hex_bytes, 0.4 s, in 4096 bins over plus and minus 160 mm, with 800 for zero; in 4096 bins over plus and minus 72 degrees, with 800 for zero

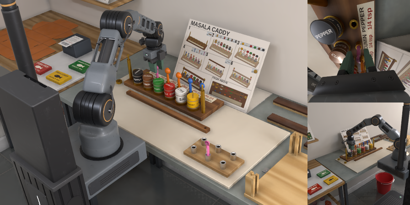R -78 989 1786, 1 100 0, 71 -1 71, 28. Base. Camera 1096, -5 55 83, 100 9 0

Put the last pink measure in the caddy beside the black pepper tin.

7F87FF7A9800800800AEF800800800
